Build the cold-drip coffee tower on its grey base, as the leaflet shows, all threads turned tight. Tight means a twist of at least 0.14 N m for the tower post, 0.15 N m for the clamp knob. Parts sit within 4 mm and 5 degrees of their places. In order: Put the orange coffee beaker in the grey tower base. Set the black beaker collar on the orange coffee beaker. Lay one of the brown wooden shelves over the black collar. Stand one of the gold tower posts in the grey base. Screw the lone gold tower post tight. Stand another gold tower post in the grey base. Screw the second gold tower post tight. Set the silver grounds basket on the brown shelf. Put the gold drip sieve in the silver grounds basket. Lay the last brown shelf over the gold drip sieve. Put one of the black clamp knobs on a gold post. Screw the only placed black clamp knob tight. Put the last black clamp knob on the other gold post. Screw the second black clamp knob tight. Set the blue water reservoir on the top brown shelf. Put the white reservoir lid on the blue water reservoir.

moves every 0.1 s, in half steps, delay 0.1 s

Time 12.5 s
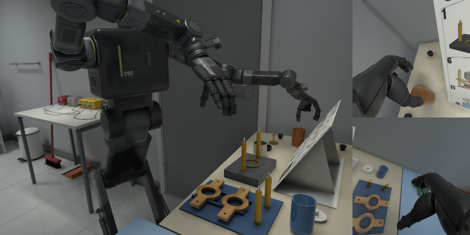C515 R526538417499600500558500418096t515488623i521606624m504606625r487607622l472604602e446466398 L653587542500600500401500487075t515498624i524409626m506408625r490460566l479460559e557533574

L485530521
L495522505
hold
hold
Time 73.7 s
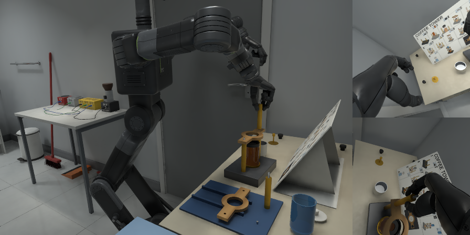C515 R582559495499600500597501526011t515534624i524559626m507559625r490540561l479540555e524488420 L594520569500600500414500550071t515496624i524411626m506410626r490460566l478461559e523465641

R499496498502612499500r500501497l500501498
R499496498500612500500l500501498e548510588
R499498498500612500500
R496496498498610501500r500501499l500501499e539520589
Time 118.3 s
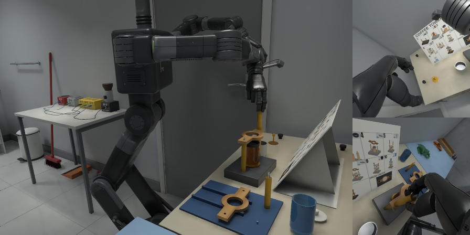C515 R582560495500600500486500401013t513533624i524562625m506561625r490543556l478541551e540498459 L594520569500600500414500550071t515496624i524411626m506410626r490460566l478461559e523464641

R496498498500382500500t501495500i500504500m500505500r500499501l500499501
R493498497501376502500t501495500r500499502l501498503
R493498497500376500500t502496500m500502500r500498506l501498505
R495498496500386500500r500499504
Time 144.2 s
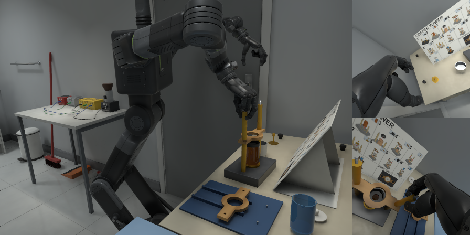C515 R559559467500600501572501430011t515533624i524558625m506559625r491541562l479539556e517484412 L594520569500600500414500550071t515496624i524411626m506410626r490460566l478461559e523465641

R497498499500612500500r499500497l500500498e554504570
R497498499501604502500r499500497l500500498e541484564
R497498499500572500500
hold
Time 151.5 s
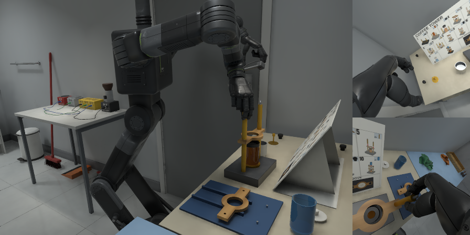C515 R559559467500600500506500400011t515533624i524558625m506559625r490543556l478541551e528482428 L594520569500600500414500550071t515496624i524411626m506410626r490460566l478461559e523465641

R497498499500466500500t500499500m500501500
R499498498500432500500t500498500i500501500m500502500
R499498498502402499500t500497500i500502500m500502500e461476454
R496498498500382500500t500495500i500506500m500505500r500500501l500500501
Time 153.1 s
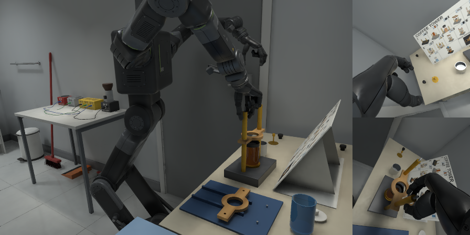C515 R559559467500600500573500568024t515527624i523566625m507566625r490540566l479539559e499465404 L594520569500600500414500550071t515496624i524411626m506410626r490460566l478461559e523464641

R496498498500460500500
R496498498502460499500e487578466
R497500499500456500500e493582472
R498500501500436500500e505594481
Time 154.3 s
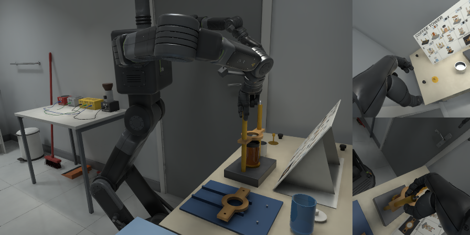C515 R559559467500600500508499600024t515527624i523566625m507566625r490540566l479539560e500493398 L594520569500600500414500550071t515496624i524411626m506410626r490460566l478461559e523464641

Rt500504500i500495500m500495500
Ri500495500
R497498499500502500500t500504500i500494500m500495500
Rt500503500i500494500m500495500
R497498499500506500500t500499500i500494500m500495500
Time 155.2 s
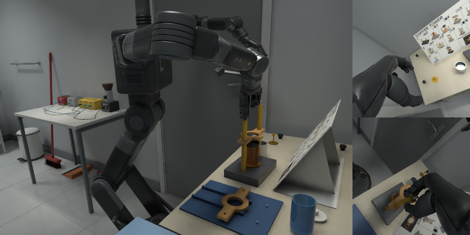C515 R559559468500600500522500598013t515530624i524556626m506559626r490540566l478539560e498492397 L594520569500600500414500550071t515496624i524411626m506410626r490460566l478461559e523464641

R499498498500570500500i498495498m500495498r500500497l501501497
R497498499500568500500r500500497
R497498499500568500500t501508498r500500497l500500498e489494497
R497498499500566500500t501509497i499493497m500494497r500500497l500500498e491522493
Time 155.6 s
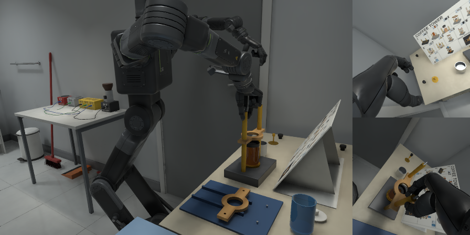C515 R559559467500600500566500575011t515533624i524557626m506559626r490540562l479540556e494485395 L594520569500600500414500550071t515496624i524411626m506410626r490460566l478461559e523465641

R499498498500568500500t502510497m500493497r500500497l500500498
R499498498500576500500r500501497l500501498
R499498498500586500500l500501498
R497498499499596498500t501509498i498494498r500501498l500501498
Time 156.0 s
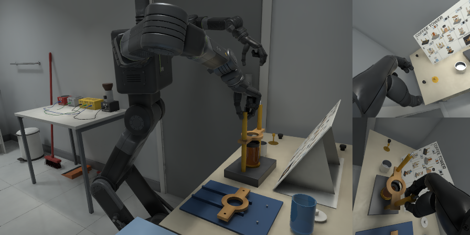C515 R559560467499600500593501537010t515533624i524557625m506559625r490541558l478540553e494488395 L594520569500600500414500550071t515496624i524411626m506410626r490460566l478461559e523464641

R498498501499608498500t501510497r500501498e575514539
R500496500500616500500l500501499
R499496498500620500500r499501499e600504571
R497498499500620500500t502510497r499502499
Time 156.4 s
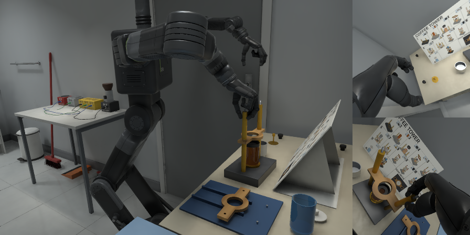C515 R559560467500600501595500469010t514533624i524557625m506559625r490542556l478542551e506492401 L594520569500600500414500550071t515496624i524411626m506410626r490460566l478461559e523464641

R497498499498620501500e590508584 Le500500500
R496498500499620503500e579480590
R496498500499620503500e568444590
R496496500498600501500e548438576
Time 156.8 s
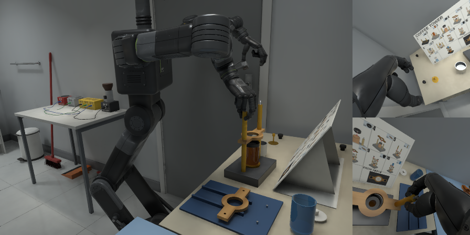C515 R559560467500600501545501411010t515533624i524557625m506559625r490543556l478542551e522492416 L595520569500600500414500550071t515496624i524411626m506410626r490460566l478461559e523465641

R496496500498560501500
R496498500500522500500e509482518
hold
Rt501508498
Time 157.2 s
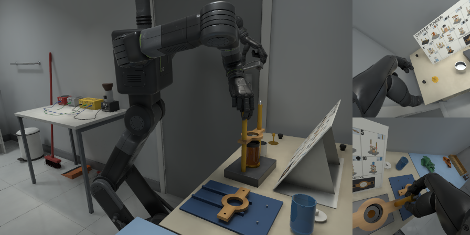C515 R559560467500600500510500401010t515533624i524557625m506559626r490543556l478542551e528484426 L595520569500600500414500550071t515496624i524411626m506410626r490460566l478461559e523465641

Rt501507498i499495498m500494497
R497496499501498502500t500503499i500498499m500498499
R497496499500494500500t500499500i500501500m500501500
R497498499500482500500t500499500m500501500
R497498499500466500500t500498500i499502500m500502500
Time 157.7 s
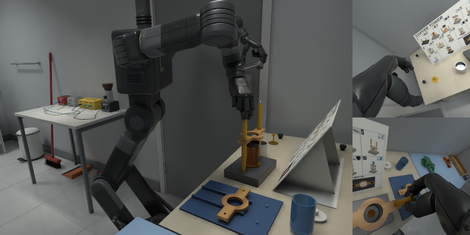C515 R559559467500600500512500401012t515532624i524558625m506560626r490543556l478542551e528484426 L594520569500600500414500550071t515496624i524411626m506410626r490460566l478461559e523464641

R497498499500436500500t500498500i500502500m500502500
R497498499500408500500t500495500i500506500m500506500r500499501l500500501e461478451
R496498498500388500500t500497500i500506500r500498504l501498503
R498498497500382500500r500499503l501497504e429478424
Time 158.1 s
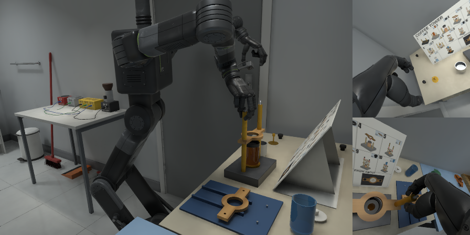C515 R559560468500600500547500412019t515529624i524562626m506563626r490543556l478542551e524482421 L594520569500600500414500550071t515496624i524411626m506410626r490460566l478461559e523464641

R496498498502380499500m500500499r500499506l500499504
R497498499502380499500l500500503e407490423
R497498499502382499500l500500503
R498498497500384500500r500500502e413488445
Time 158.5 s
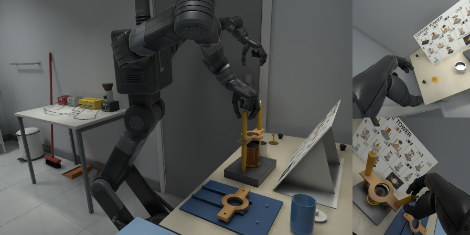C515 R559560468499600500596501471024t515527624i524566626m506566625r490541562l478540556e510479407 L594520569500600500414500550071t515496624i524411626m506410626r490460566l478461559e523464641

R498498497502394499500r500500502l501500502
R499498498502408499500r500500502e460464487
R498498501502420499500l501500501
R502498499502434499500r500499501
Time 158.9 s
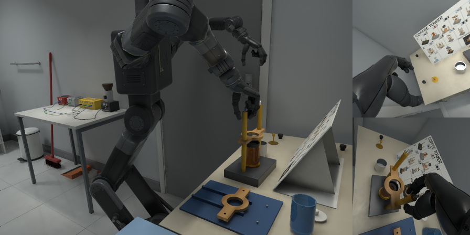C515 R558560467499600500592501539024t515527624i524567626m506566625r490541565l479540559e497475399 L594520568500600500414500550071t515496624i524411626m506410626r490460566l478461559e523465641

R503496498502448499500e510456524
R503496498502456499500e501494502
R502498499499458498500e490542476
R496500498500458500500
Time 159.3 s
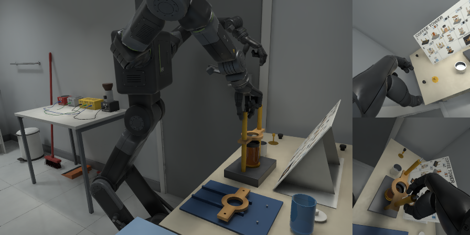C515 R559559468500600500571500570024t515527624i524567626m506566625r490540566l479539559e498467403 L594520569500600500414500550071t515496624i524411626m506410626r490460566l478461559e523464641

R496500498500452500500e488590465
R497498499500434500500e497606472
R497498499500416500500e512608486
R497498499502430499500
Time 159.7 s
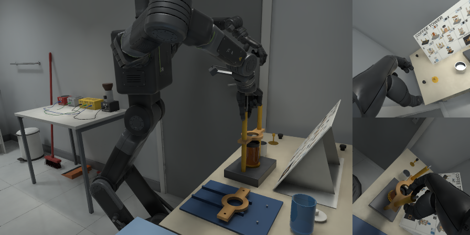C515 R559559467500600500545500589024t515527624i524567626m506566625r490540566l479539559e497483397 L594520568500600500414500550071t515496624i524411626m506410626r490460566l478461559e523464641

R498498501502462499500
hold
hold
R497498499500500500500
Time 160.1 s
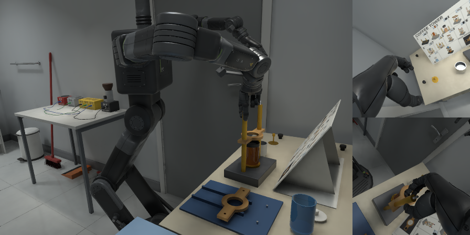C515 R559559467500600500515500599024t515527624i524567626m506566625r490540566l479539559e499492397 L595520569500600500414500550071t515496624i524411626m506410626r490460566l478461559e523464641

hold
hold
Rt500503501i500495500m500497501
Rt500504501i500494500m500496501
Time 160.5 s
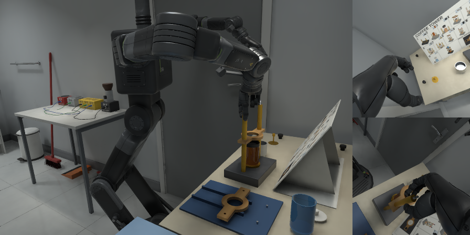C515 R559559467500600500515500599024t515527624i524567626m506566625r490540566l479539559e499492397 L594520569500600500414500550071t515496624i524411626m506410626r490460566l478461559e523464641

Rt500505500i500494500m500495500
R497498499500502500500t500506500i500494500m500494500
Rt500502500i500494500m500494500
R497498499500506500500i500493500m500497500
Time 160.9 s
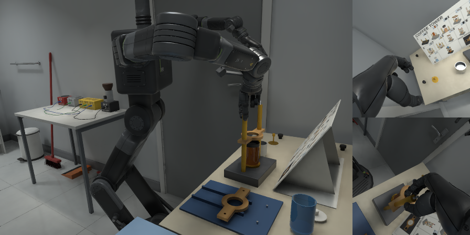C515 R559559467500600500516500599013t515531625i524559626m506560626r490540566l479539559e499492397 L594520569500600500414500550071t515496624i524411626m506410626r490460566l478461559e523464641

R500498500500524500500t500506498i499497499m500498498
R499500498500544500500t501512497i499497498m500496498r500500498l500500499
R499498498500558500500t502515495i498496497m500494497r500500497l500500497e477460493
R499498498499564498500t502512497i499496498m500495498r500500497
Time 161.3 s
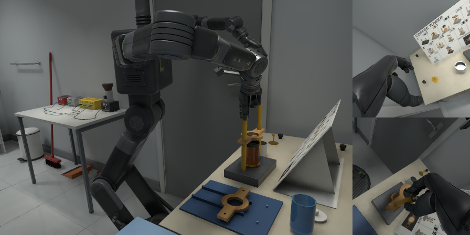C515 R559560467500600500529500596011t515532625i524557626m506559626r490540565l479539559e497491396 L594520569500600500414500550071t515496624i524411626m506410626r490460566l478461559e523464641

R499498498499564498500r500500497l501501498
R498498501500564500500t501511497i498494498m499494497r500500497l501501498e486480497
R498498501501566502500i498494498l501501498e489512493
R497498499501566502500m499493497r500500497l500500498
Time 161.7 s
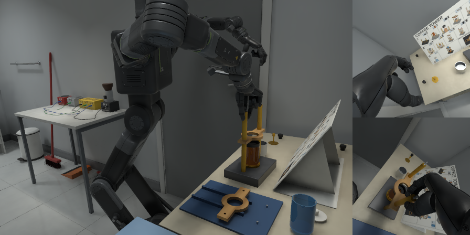C515 R559560467500600500565500576010t515533625i524557626m506560626r490540561l479540556e494483396 L594520569500600500414500550071t515496624i524411626m506410626r490460566l478461559e523464641

R499498498502568499500t502513496i499493498l500500498
R499498498499576498500t502514496m500492497r500501497l500500498
R500498500499588498500l500501498
R500498500500600500500
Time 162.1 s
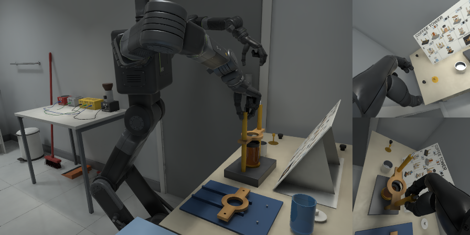C515 R559560467499600500591500541010t515534625i524557626m506559625r490540558l478541553e494488395 L594520569500600500414500550071t515496624i524411626m506410626r490460566l478461559e523464641

R500498500502610499500i498492497r500501499l500501499e578516544
R500498500500616500500
R500498500500620500500e602508574
R499496498500620500500r500501499 Le501496502
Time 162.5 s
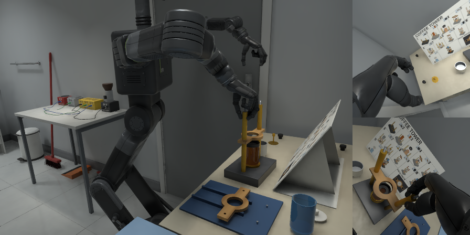C515 R559560467500600501596500473009t515534625i524557626m506559626r490541557l478542551e507491402 L594520569500600500414500550071t515496624i524411626m506410626r490460566l478461559e523465641

R497498499498620501500e587500583 Le501500502
R497500499499620503500e576472588
R497496499499620503500e563434590
R497498499498604501500e545428580
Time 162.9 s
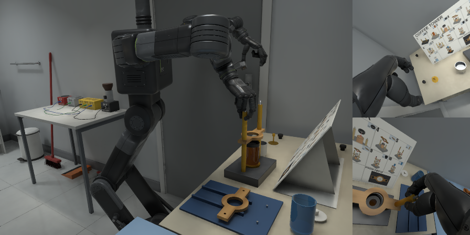C515 R559560467500600501549501413009t514534625i524557625m506559626r490542556l478542551e523491417 L595520569500600500414500550071t515496624i524411626m506410626r490460566l478461559e523465641

R496496500498564501500
hold
hold
hold
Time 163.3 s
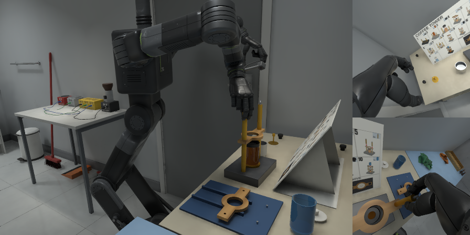C515 R559560467500600500503500400009t515534625i525557626m506559626r490542556l478542551e529482428 L595520569500600500414500550071t515496624i524411626m506410626r490460566l478461559e523465641

Rt502512496i498494498m500493497
R497498499502494499500t501505499i499497499m500497499
R497498499502480499500t500499500i500501500m500501500
R497498499500462500500m500501500e489486486
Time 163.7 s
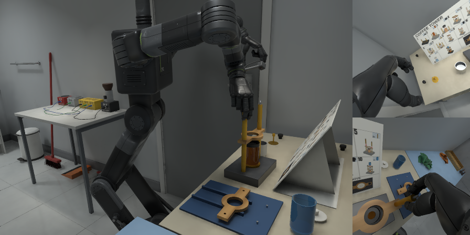C515 R559560467500600500504500400010t515534625i525557626m506560626r490542556l478542551e529482428 L594520569500600500414500550071t515496624i524411626m506410626r490460566l478461559e523465641

R496498498500430500500t500498500i500501500m500502500
R499498498500400500500t499498500i500502500m500502500e462474455
R496498498500382500500t500496500i500504500m500504500r500500501
R496498498500376500500t500495499i499507499m500505499r500498503l500500503e431478427
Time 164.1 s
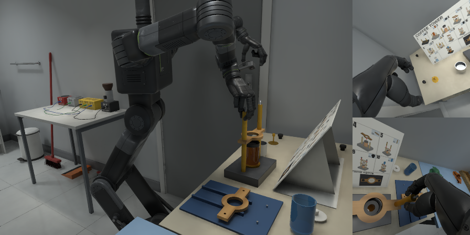C515 R559560467500600500544500410015t515531625i525560626m506562626r490542556l478542551e525479423 L594520569500600500414500550071t515496624i524411626m506410626r490460566l478461559e523465641

R496498498500376500500t500497499m500503499r500498506l501498505
R499498498502376499500i499503500r500499504l500499503e407492418
R499498498502374499500r500500502l500498504
R496498498502378499500r500500502l501498503e409486440
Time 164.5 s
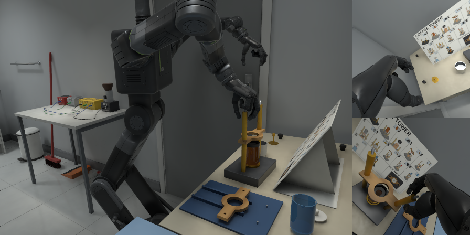C515 R559560467499600500595501470024t515527624i524566625m506566625r490540561l478540555e511476408 L594520569500600500414500550071t515496624i524411626m506410626r490460566l478461559e523465641

R498498497501394497500l501499503
R499496498502414499500r500500502
R500496500502428499500r500500502l500500501e491446517
R500496500502436499500r500500502l500500501e507438531
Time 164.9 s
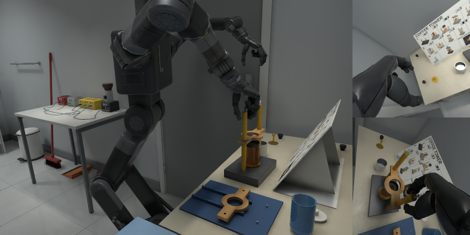C515 R558560467499600499592501539024t515527624i524566626m506566625r490540563l479539559e498473401 L594520568500600500414500550071t515496624i524411626m506410626r490460566l478461559e523465641

R502498499502448499500r500500502e508462521
R503498498502458499500e503504501
R501498497500462500500
R497498499500462500500
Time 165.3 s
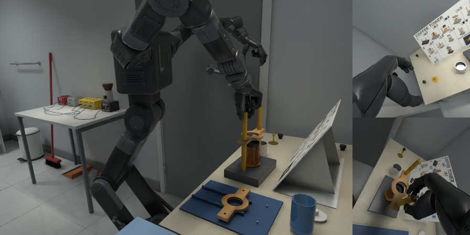C515 R559560468500600500572500569024t515527624i524566626m506566625r490540566l479539559e499466404 L594520569500600500414500550071t515496624i524411626m506410626r490460566l478461559e523465641

R495498499500460500500e485578463
R497498499500460500500
R499500498500442500500e500594477
R498498501500418500500e517602490
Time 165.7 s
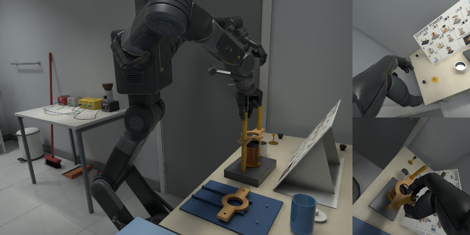C515 R559560467500600500553500585024t515527624i524566626m506566625r490540566l479539559e497478398 L594520568500600500414500550071t515496624i524411626m506410626r490460566l478461559e523465641

R497500499502418499500
R499496498503448498500
R500498500
hold
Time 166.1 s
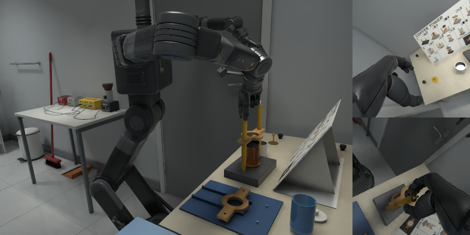C515 R559560467500600501510499599024t515527624i524566626m506566625r490540566l479539560e500492398 L594520568500600500414500550071t515496624i524411626m506410626r490460566l478461559e523465641

hold
Rt500501500i500497500m500498500
Rt500504500i500494500m500495500
R497498499498502501500i500494500
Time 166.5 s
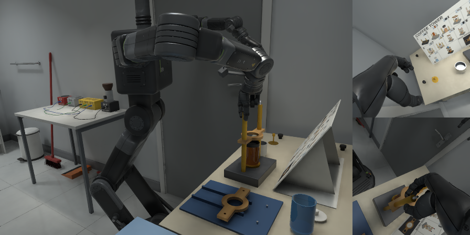C515 R559560467500600501509499600023t515527624i524566626m506566625r490540566l479539560e501493398 L594520569500600500414500550071t515496624i524411626m506410626r490460566l478461559e523465641

Rt500504500i500494500m500495500
R497498499t500503500i500494500m500495500
R497498499500506500500t500499500i500494499m500495500
R497498499502524499500t500501500i500498499m500499500
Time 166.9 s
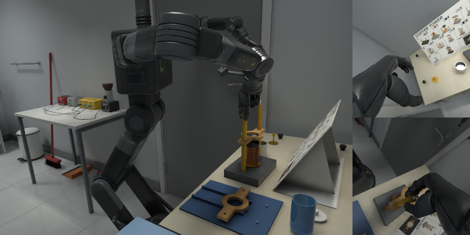C515 R559560467500600500509500600013t515531624i524558626m506560626r490540566l479539560e501492398 L594520569500600500414500550071t515496624i524411626m506410626r490460566l478461559e523465641

R499500498499544498500t501507498i499497498m500498498r500500499l500500499
R499498498499560498500t502513496i499496498m500496497r500500497l501500497e472472489
R499498498500566500500t502511497
R499498498500568500500t501507498m500496498r500500497l501501497e483454499
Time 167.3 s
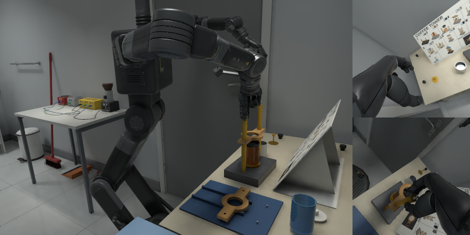C515 R559560467500600500533500594011t515532624i524557625m506559625r490540564l479539558e497490396 L594520569500600500414500550071t515496624i524411626m506410626r490460566l478461559e523465641

R497498499500566500500r500500497e486462499
R497498499500566500500t501507498l500500498e489490497
R497498499502566499500t501509498i498495499m499495498r500500497l500500498e488522491
R497498499502566499500t502508498l500500498
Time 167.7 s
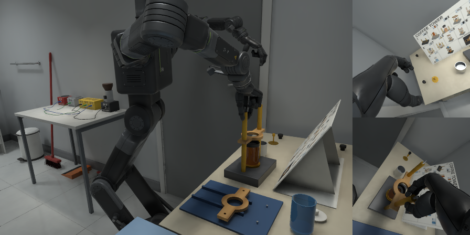C515 R559560467500600500569500572011t514533624i524557625m507559625r491540561l479540555e494484395 L594520569500600500414500550071t515496624i524411626m506410626r490460566l478461559e523465641

R497498499500574500500t502510498m500494498r499501497l500501498
R499498498500584500500t503511497i499493498l500501498
R499498498500594500500i499493497m500493497
R500498500500604500500t502510497r500501499l500501499e567516534
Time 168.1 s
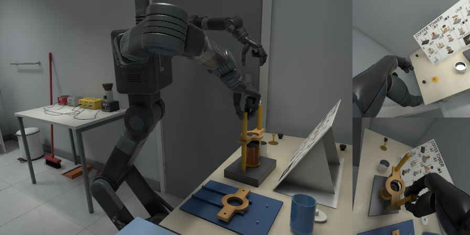C515 R559560467500600500595500532010t514533624i524558626m506560625r490541558l479541552e495489395 L594520569500600500414500550071t515496624i524411626m506410626r490460566l478461559e523465641

R500498500500614500500l500501499 Le500502500
R499498498500620500500
R497496499498620501500r500501499
R497498499498622501500e591516583
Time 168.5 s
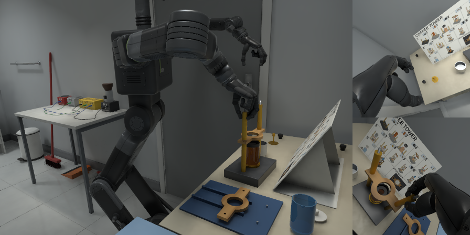C515 R559560467500600501593500463010t515533624i524557625m506559625r490542557l478542551e509491404 L594520569500600500414501550071t515496624i524411626m506410626r490460566l478461559e523465641

R497498499499620503500e582486591
R496498500499620503500e570448591
R496496500499606503500e552434583
R496496500498568501500
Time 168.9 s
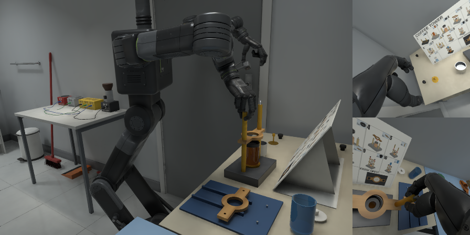C515 R559560467501600501539501408010t514533624i524557625m506559625r490542556l478542551e524490419 L594520569500600500414500550071t515496624i524411626m506410626r490460566l478461559e523465641

R496496500498530501500
hold
hold
R497496499501498502500t502509497i499494498m500494497r500501500
